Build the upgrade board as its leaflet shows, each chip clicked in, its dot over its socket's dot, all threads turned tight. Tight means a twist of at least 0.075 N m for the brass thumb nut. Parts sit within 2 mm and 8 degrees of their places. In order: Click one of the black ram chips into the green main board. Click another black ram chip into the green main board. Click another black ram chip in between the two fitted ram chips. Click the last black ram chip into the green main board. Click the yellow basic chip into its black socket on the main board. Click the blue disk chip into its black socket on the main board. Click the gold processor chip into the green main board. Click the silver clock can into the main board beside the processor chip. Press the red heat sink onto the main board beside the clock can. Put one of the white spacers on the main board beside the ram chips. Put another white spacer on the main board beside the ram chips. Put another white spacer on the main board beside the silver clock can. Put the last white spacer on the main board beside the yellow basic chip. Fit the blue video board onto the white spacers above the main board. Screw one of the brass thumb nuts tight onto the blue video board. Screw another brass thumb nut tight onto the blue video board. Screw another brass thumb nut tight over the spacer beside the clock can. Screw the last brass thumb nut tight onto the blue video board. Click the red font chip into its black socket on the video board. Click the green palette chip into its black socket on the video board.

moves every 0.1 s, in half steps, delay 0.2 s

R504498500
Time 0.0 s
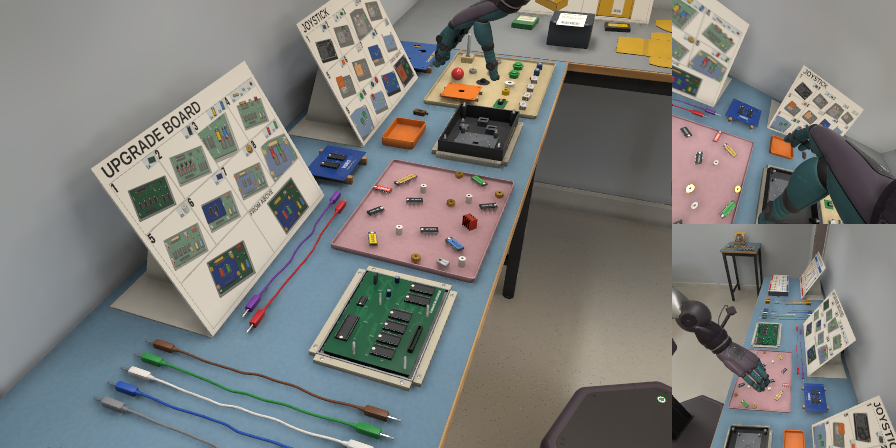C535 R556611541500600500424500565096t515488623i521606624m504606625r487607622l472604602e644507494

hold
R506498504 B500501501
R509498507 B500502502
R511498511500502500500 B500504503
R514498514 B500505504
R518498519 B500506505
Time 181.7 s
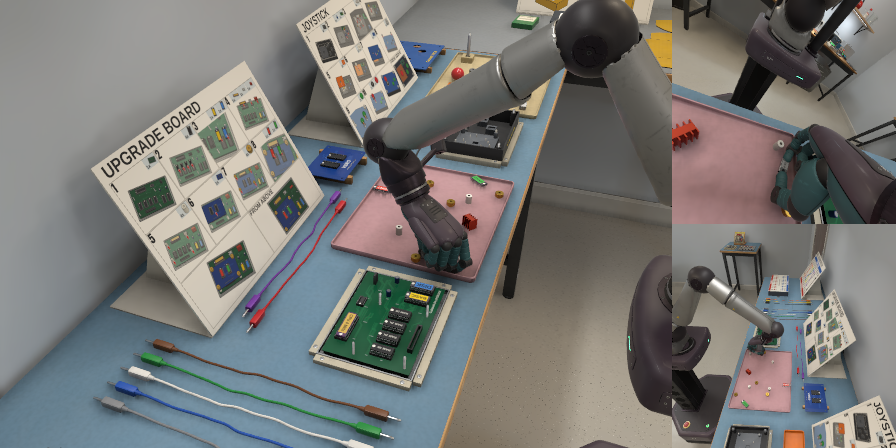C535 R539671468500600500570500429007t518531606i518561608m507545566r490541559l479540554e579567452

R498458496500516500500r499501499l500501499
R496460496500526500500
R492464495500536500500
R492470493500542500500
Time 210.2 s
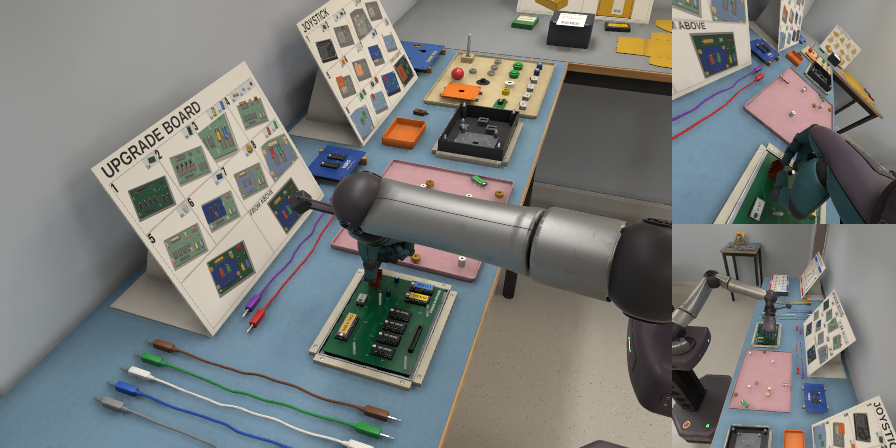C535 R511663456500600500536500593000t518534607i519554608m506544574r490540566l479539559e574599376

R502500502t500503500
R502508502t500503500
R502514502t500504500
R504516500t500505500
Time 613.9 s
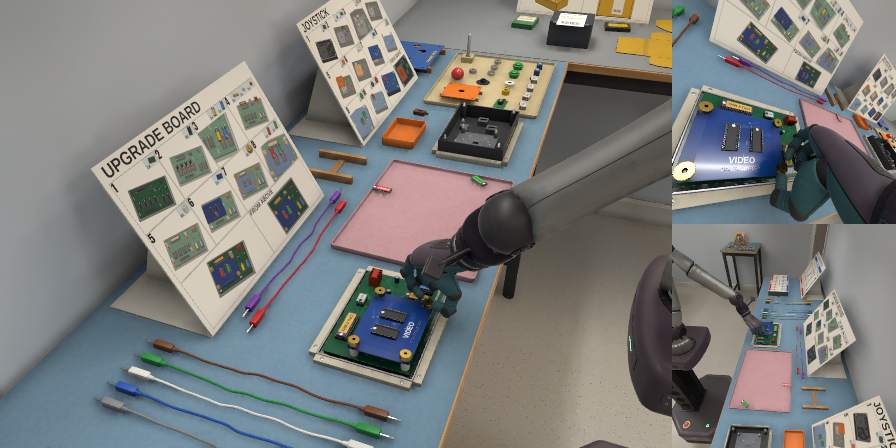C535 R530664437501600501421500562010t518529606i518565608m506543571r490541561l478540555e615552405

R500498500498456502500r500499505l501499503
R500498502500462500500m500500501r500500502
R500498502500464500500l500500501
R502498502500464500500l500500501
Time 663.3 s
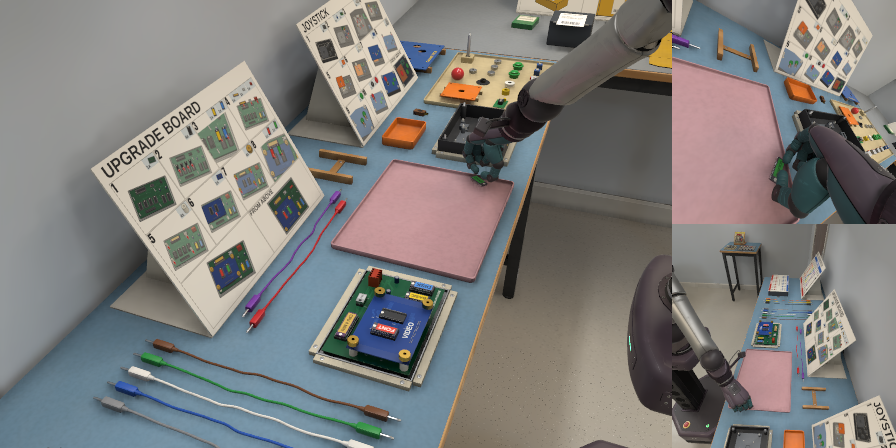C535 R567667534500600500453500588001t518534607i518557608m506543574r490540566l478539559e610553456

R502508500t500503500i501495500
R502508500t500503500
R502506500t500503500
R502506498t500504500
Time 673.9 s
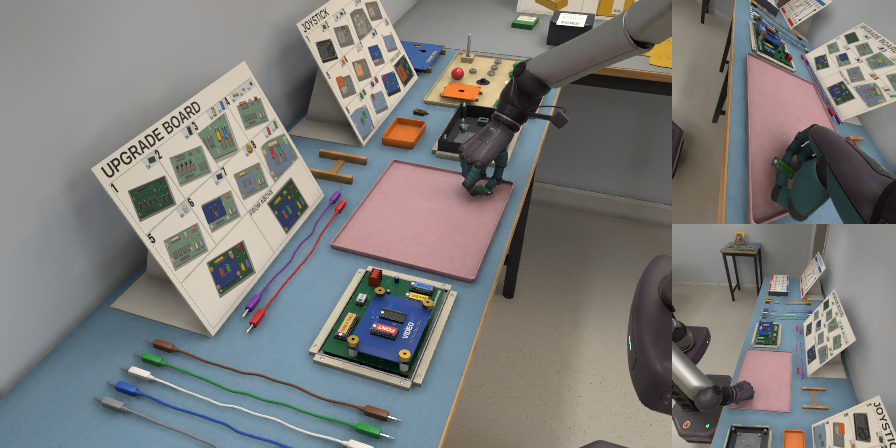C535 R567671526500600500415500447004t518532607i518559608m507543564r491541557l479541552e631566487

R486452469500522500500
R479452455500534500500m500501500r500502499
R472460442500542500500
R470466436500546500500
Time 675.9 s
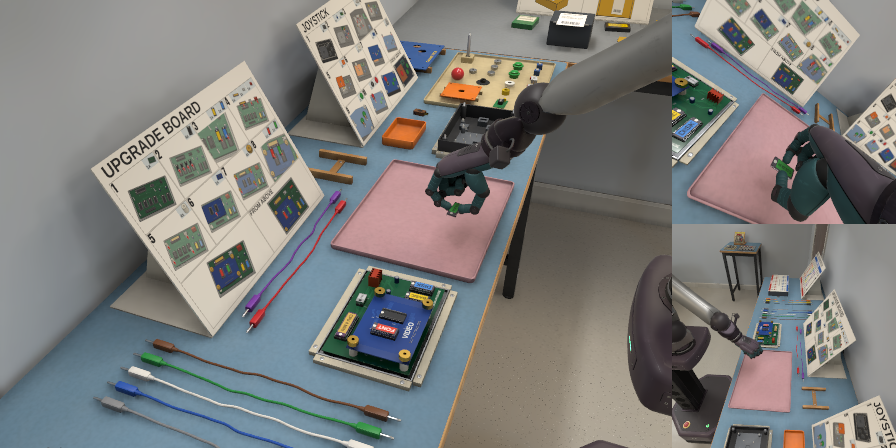C535 R544654482500600500415500553005t518533607i518559608m507545563r490543556l478542551e628546436

R477496455500536500500
R475496449500540502500e485502491
R470496444502546502500
R466496438502550502500
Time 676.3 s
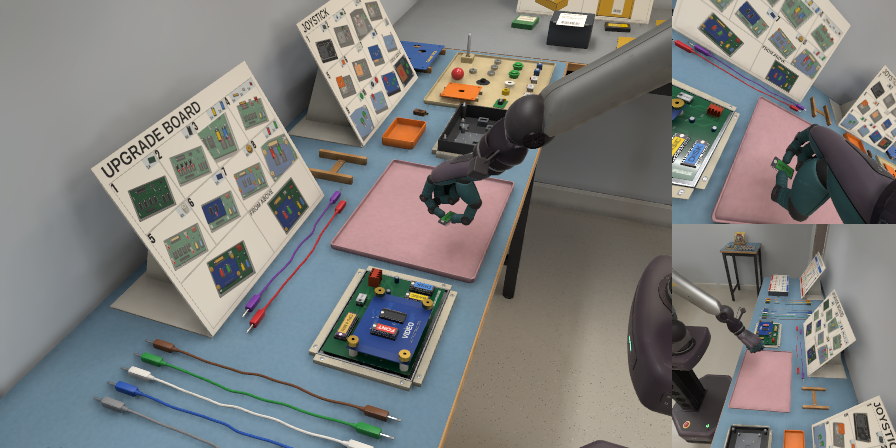C535 R541654475501600499426501568005t518533607i518559608m507545563r490543556l478542551e627546435

R464496434502552502500
R464498434500552502500
R466498434500552500500
R466500432500550500500
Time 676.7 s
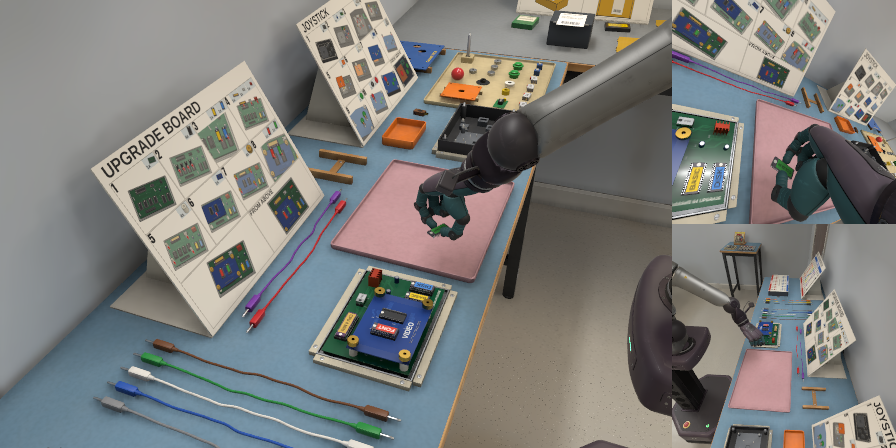C535 R536653466500600500445500583005t518533607i518559608m507545563r490543556l478542551e621547434

R466502432500550500500
R468504432500550500500
R468504432500550500500
R468506434500550500500
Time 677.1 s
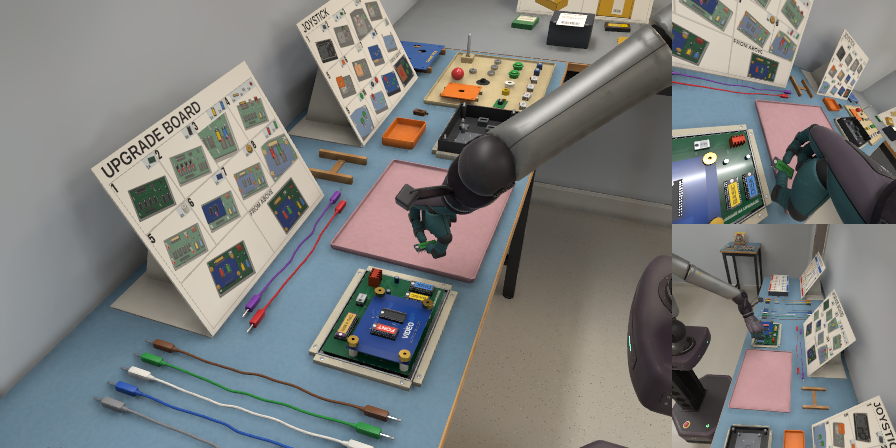C535 R530653455500600500470500596005t518533607i518559608m507545563r490543556l478542551e610549434

R466506434500550500500
R468508434498550500500
R468510434498550500500
R470514438498546500500
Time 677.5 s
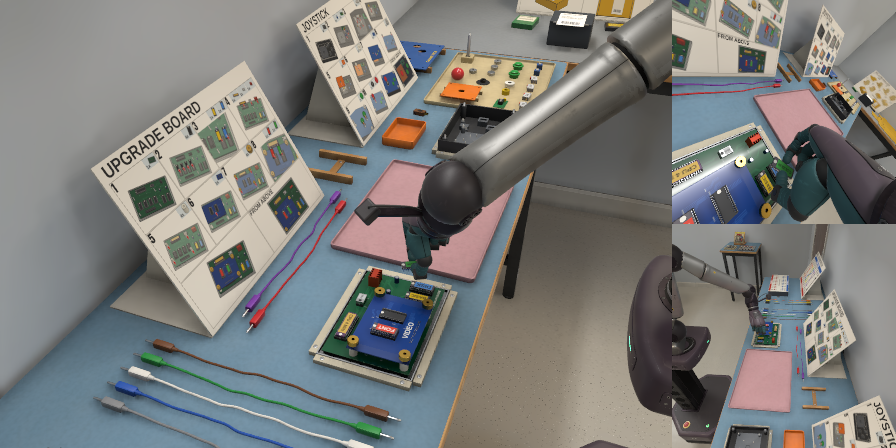C535 R524654444500600500498500600005t518533607i518559608m507545563r490543556l478542551e597553431

R472516442500542500500
R477522453500534500500
R484526467500526500500
R491524481500516500500
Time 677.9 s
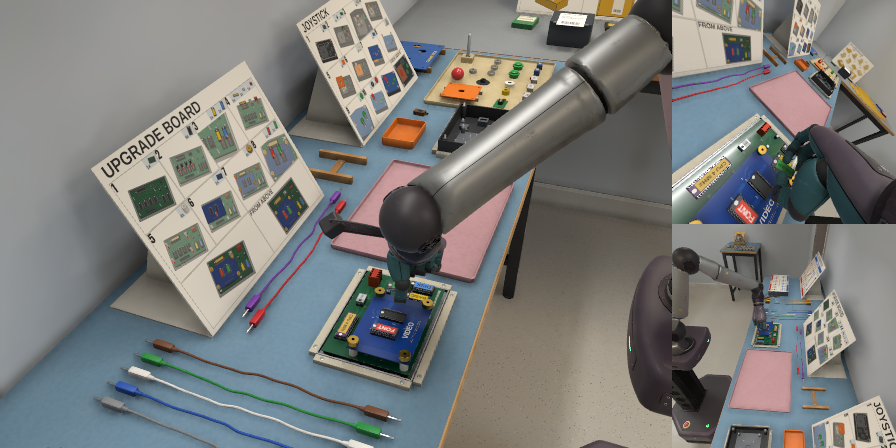C535 R518657433500600500526500597005t518533607i518559608m507545563r490543556l478542551e586559427

R498520492
R502512498
R502506500
hold
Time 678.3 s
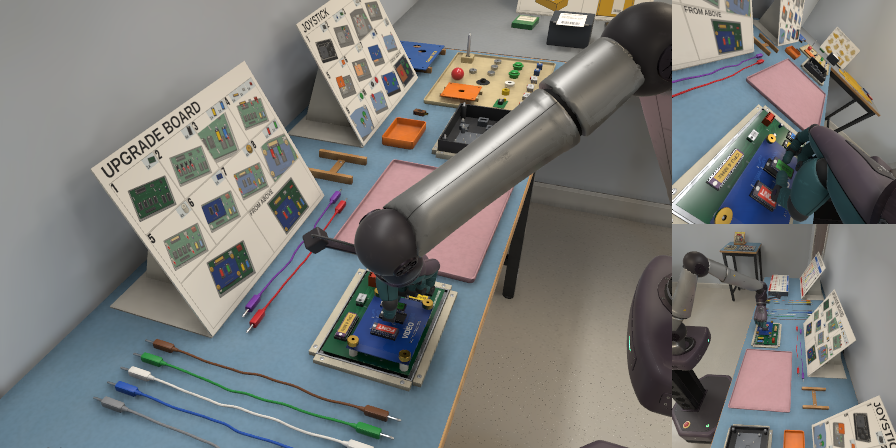C535 R517661431500600500533500594005t518533607i518559608m507545563r490543556l478542551e582562425

hold
hold
Rt499504497
hold
R504498504
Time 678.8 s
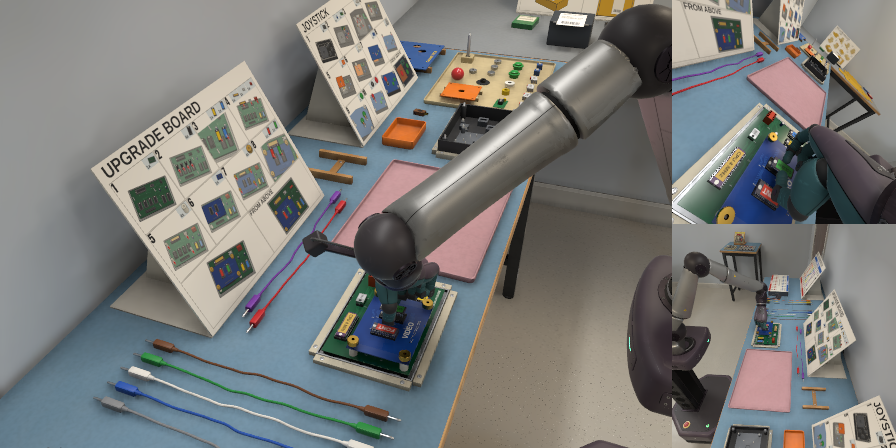C535 R517661430500600500533500594005t518533607i518559608m507545563r490543556l478542551e582562425

hold
hold
hold
hold
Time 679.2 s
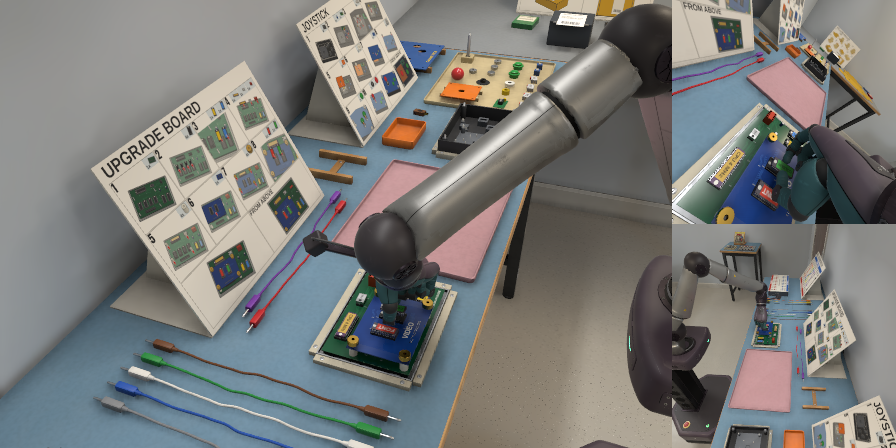C535 R517661431500600500533500594005t518533606i518559608m507545563r490543556l478542551e582562425

R502500502500504500500
R502502502498508500500
R500502502498512500500
R500504502
R502504502
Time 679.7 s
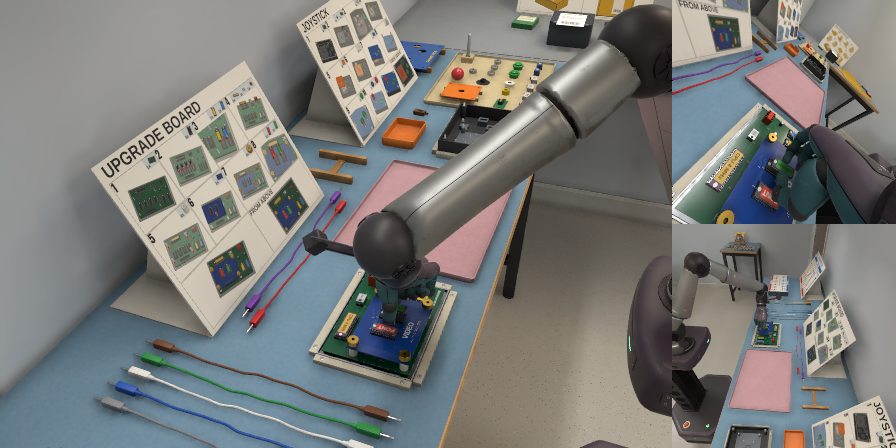C535 R517662431500600499537501593005t518533606i518559608m507545563r490543556l478542551e581563425

R502504502
R504504502
R502504500
R502504500
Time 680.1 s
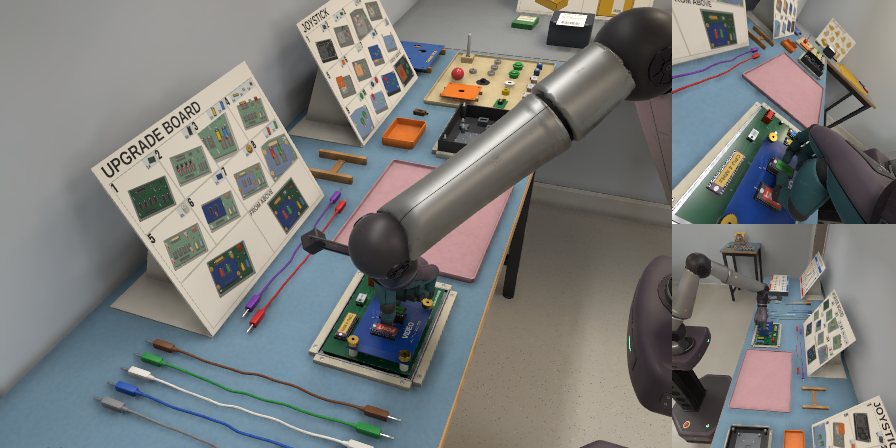C535 R517663431500600499538501592005t518533606i518559608m507545563r490543556l478542551e581563425

R502504500
hold
hold
hold
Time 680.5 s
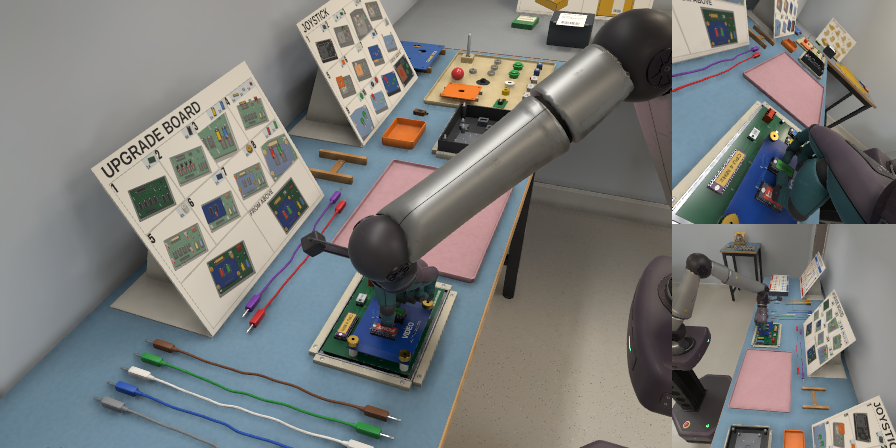C535 R517663431500600499538501592005t518533606i518559608m507545563r490543556l478542551e580564425

hold
R502496502
R502492502
R502492500
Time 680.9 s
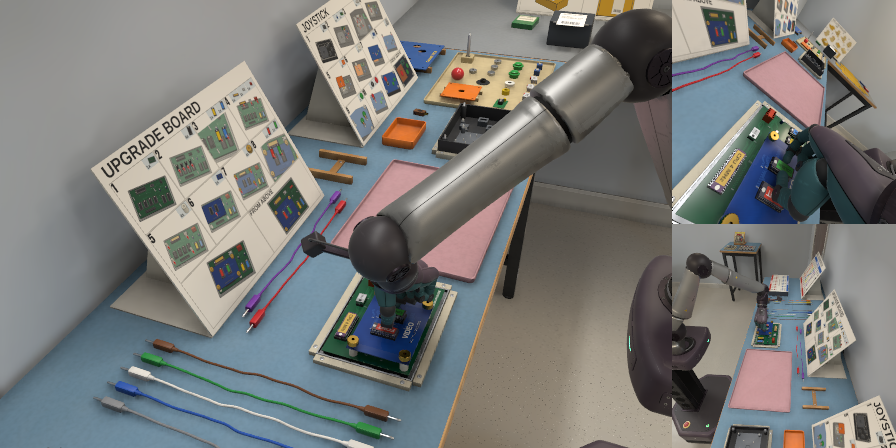C535 R517663431500600499538501593005t518533606i518559608m507545563r490543556l478542551e580564425

Rt499503498
R502500498
R502504500
hold
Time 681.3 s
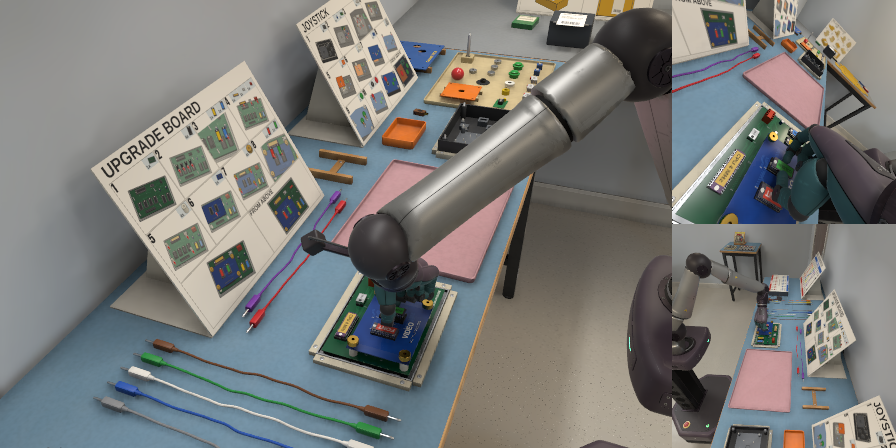C535 R517663431500600499538501592005t517533606i518559609m507545563r490543556l478542551e580563425

R502504502
hold
hold
hold
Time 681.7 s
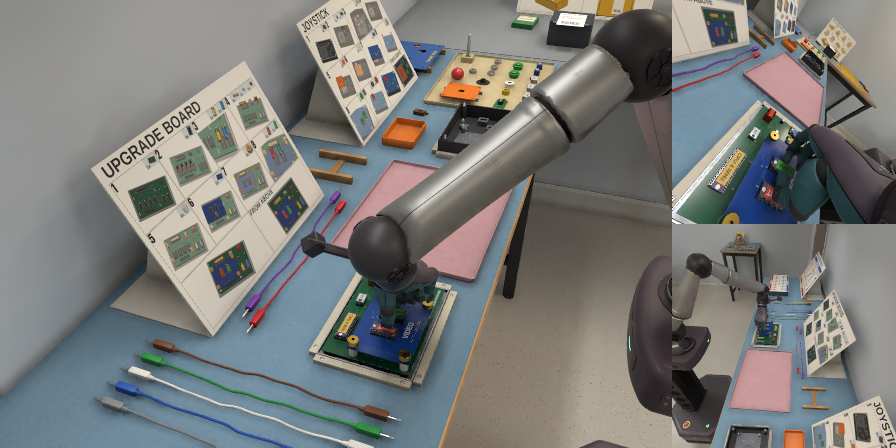C535 R517664431500600499538501592004t517533606i518559609m507545563r490543556l478542551e580564425

Rt500502499i501495497
Rt500501500i500498499
Rt500499500i500501500
Rt500497500i500503500
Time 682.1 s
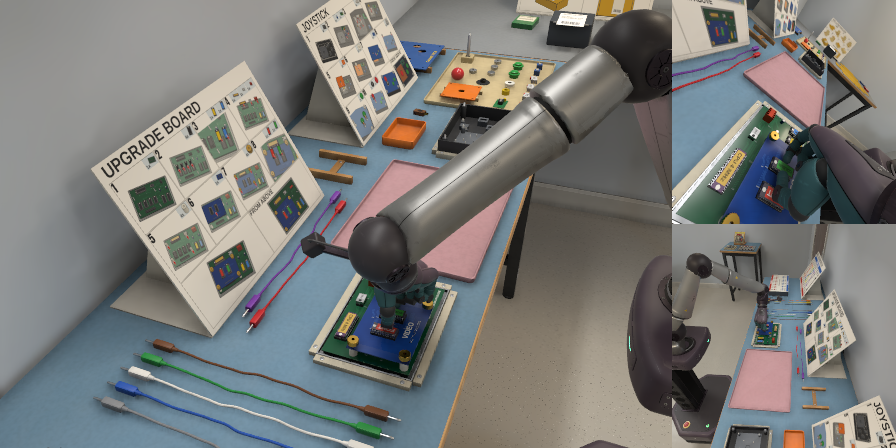C535 R517664431500600499538501592005t517533607i518559609m507545563r490543556l478542551e580564425

Rt500495501i500504500
Rt500497500
Rt500497500
hold
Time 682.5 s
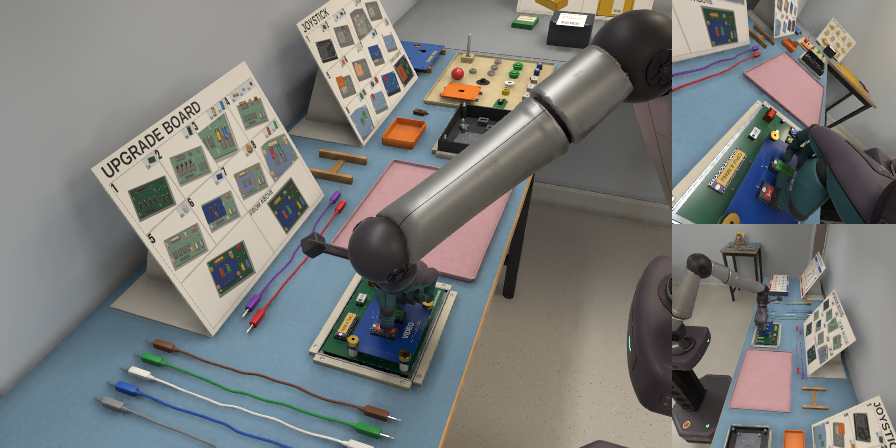C535 R517664431500600499538501592011t517529606i518564609m507545563r490543556l478542551e580564425

R502498500
R502494500
R502488500
R502484500i500502500m500500501r500499501l500500501
R502484502t500502500i499501499m500499505r500498503
Rm500500506r500497505l501498505
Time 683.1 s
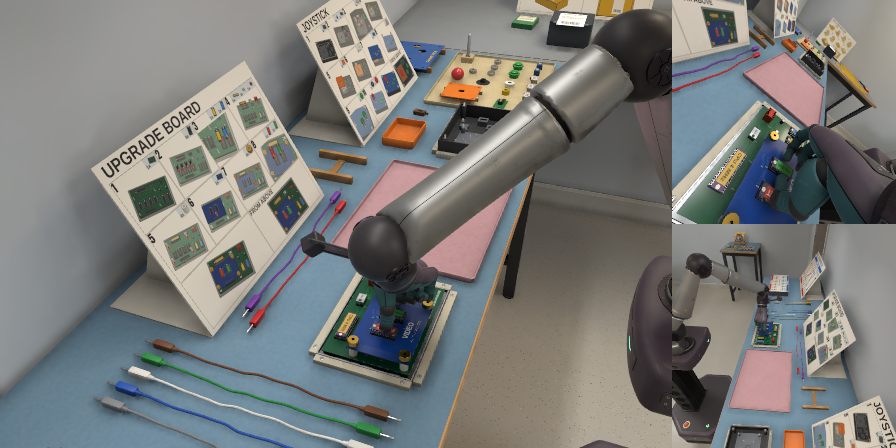C535 R516662431500600499538501593012t517528606i518564609m507545563r490543556l478542551e580563425

R502492502m500500506r500498506l500499503
Rm500500506l501497504
R502494502t500504500i500495500m500499506r500500505l500499505
Rt500504500i501495500r500500504
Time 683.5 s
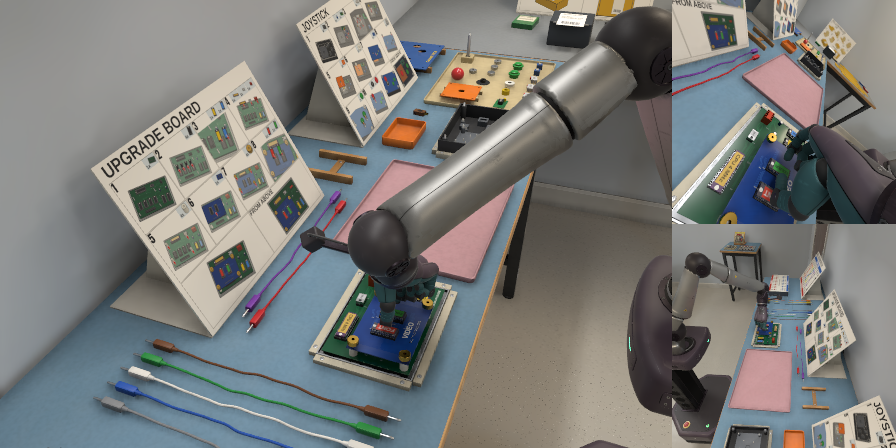C535 R516661431500600499538501593010t517529606i518565608m507545569r490540562l478540555e581563425

Rt500504500i501495500
Ri501495500
Rt500502500i500495500
Rt500502500i500495500
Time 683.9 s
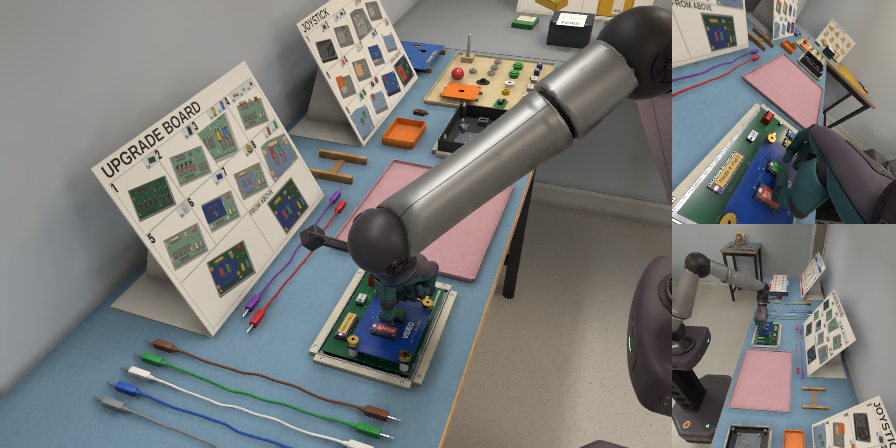C535 R516661431500600499538501593003t517534607i519559608m507544575r490540566l478539560e581563425

Rt500503500i500495500
Rt500503500i501495500
Rt500503500
Rt500503500
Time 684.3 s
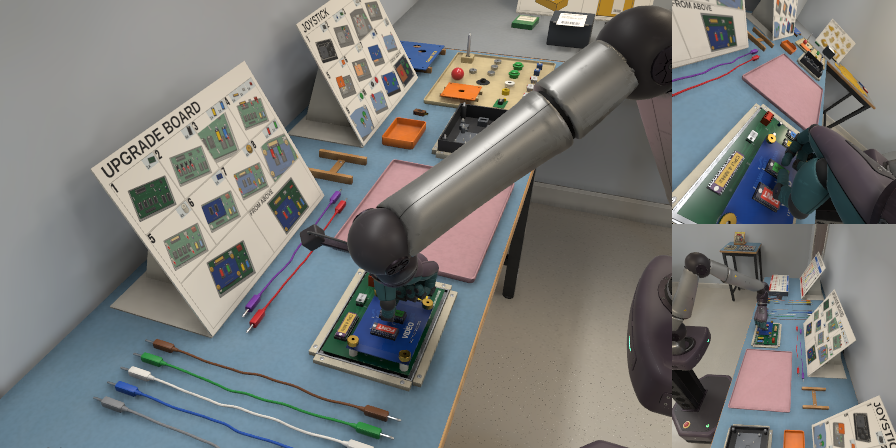C535 R516661431500600499538501592000t517537607i519553608m507544575r490540566l478539560e581563425

Rt500504500
R502502500t500505500
R502506500t500501499i500498499
R502510500t500502498i500497498m500500498r500500498l501500498
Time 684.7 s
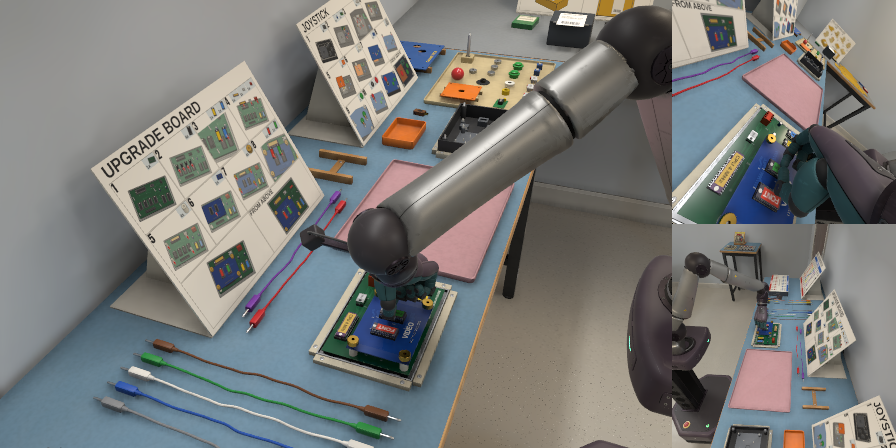C535 R516661431500600499538501592000t517540607i519552609m507544575r490540566l478539560e581563425

R502510502m500500497r500500497l501500497
R504506504m500500497
R506502504t501502499m500500497r500500497l500500498
R504500504m500500497r500501498l500501498
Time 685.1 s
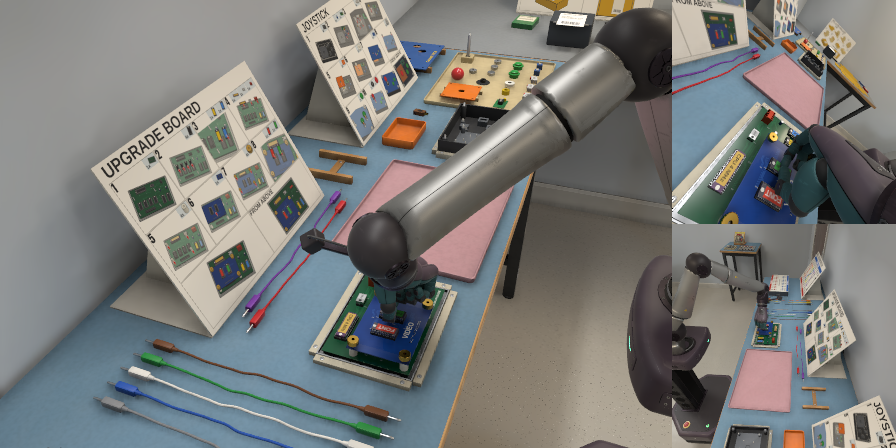C535 R516663431500600499538501592000t517540606i519551608m507544572r490540563l479539557e580563425

R500500504t501503498i501497498
R496500502t501506497i501495497m500500497r500501498
R496500498t501507496i501494496m500500497r500500497l500501498
R500498494m500500497r500500497
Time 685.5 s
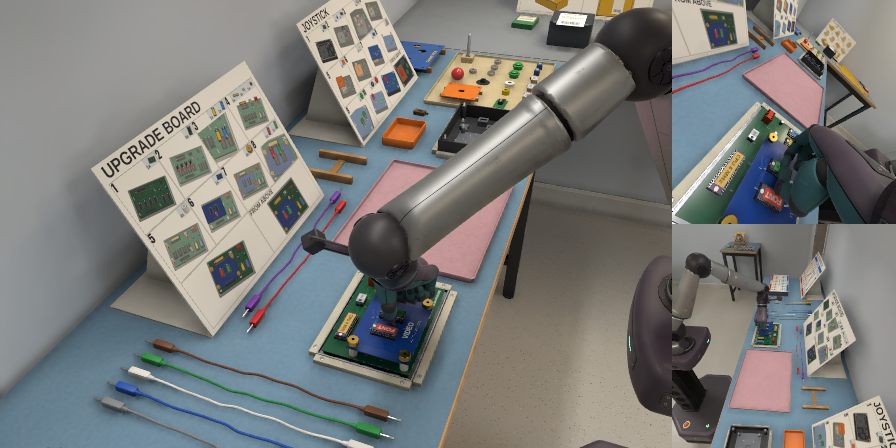C535 R516663431500600499538501592000t518540606i520551607m507544569r490541561l479540555e580563425

R504498494m500500497l500501498
R508498496m500500497r500501498l500501498
R510498501r499501498
R506500504m500501498l500501498
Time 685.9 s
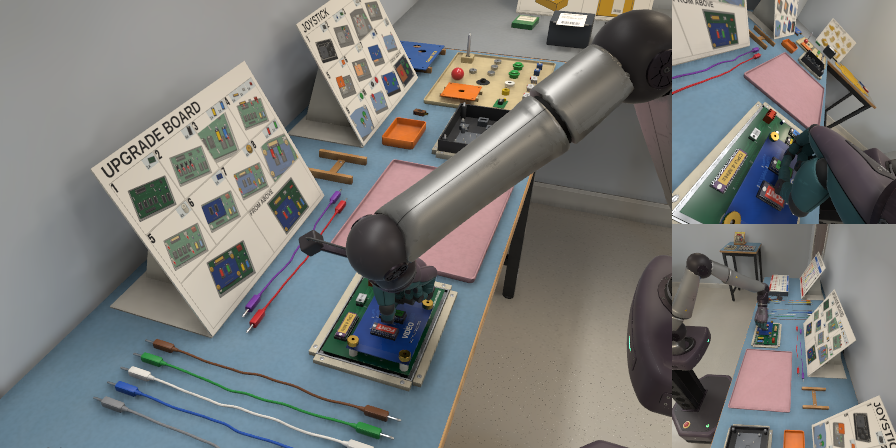C535 R516663430500600499538501592000t517540606i519550607m507544565r490541558l478541553e580564425

R502500504r499501498
R498502504l500500499
R500506502r500501499
R500508502
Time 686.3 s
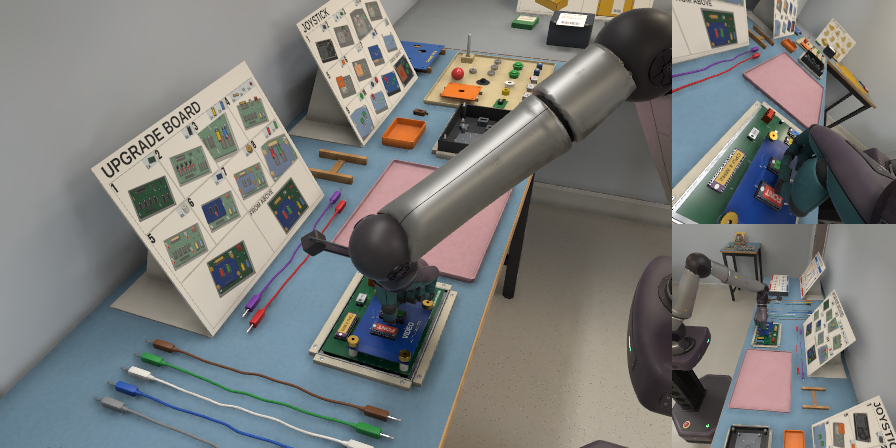C535 R516663431500600499538501592000t517540606i519550607m507545563r490542556l478542551e580563425

R502512502
R502516502
R502518502
R502520502
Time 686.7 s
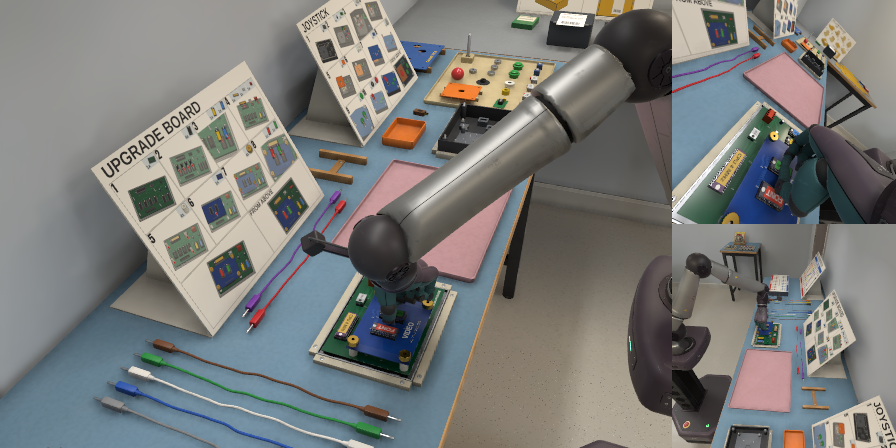C535 R516663431499600499538501592000t517540605i519550606m507545563r490543556l478542551e580564425

hold
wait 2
R500508502
R500496502
R502476502
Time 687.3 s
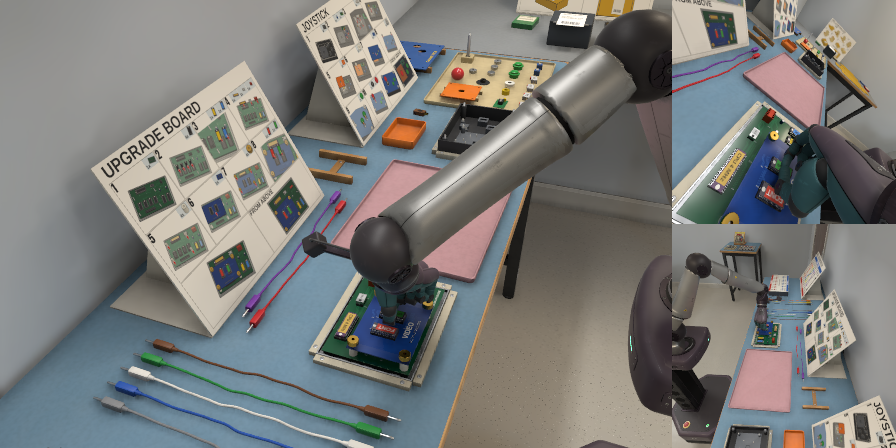C535 R517663431499600500538500592000t518540605i520550606m507545563r490543556l478542551e580564424

R504452502t501506499i501495499
R512422499t501498506i499503507m500500502r500499502l500499501
R522402495t499478516i496524517m499500506r500498506l501499503
R537394486t499465517i496540517m499499510l501497506
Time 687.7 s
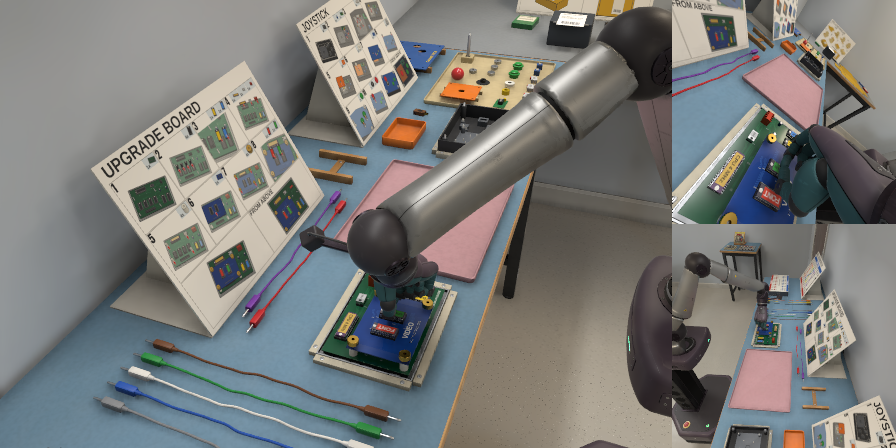C535 R517658431500600499538501592000t518540607i520551609m507545563r490542556l478542551e583562425

R551394481t498465512i497535510m500498508l501498507
R563404476t498476504i499523502m500500505r500500502
R569418474m500500502r500500502l500500503
R567436474r500500502
